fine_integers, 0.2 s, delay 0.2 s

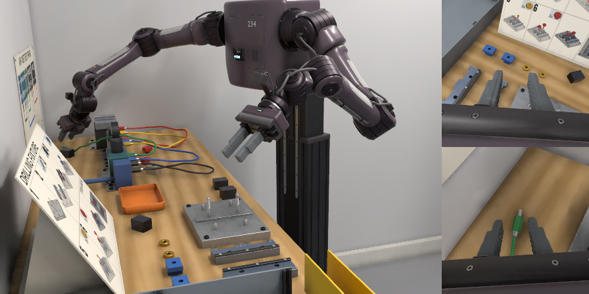R 515 -630 905, 16 -70 -70, -98 -22 0, 34. L 521 419 1059, 82 0 -58, 0 -100 0, 34. Base. Camera 1161 1241 1358, -57 -78 -26, -80 60 -4
51531,-63007,90483,19644,-15739,8345,3419,52142,41886,105880,27897,82,14433,3443,0,0,0

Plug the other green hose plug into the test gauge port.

51899,-64187,86707,19043,-16269,8085,3679,52152,41882,105880,27881,82,14454,3443,1,1,-2
